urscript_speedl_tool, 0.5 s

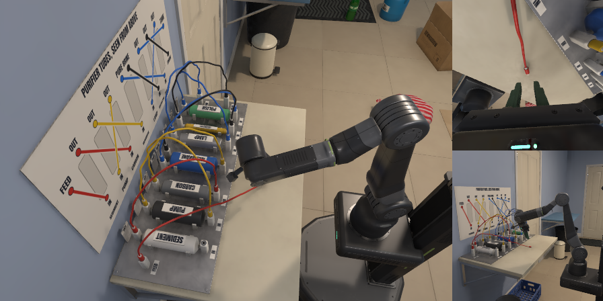R 115 889 587, 22 93 28, -63 -9 77, 25. Base. Camera 999, 0 79 61, 100 0 0

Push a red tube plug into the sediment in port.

speedl(in_tool([-0.010, 0.002, 0.109, 0.05, -0.18, -0.28]), a=5)
rq_move(196)
set_base([0.000, 0.000, 0.000])
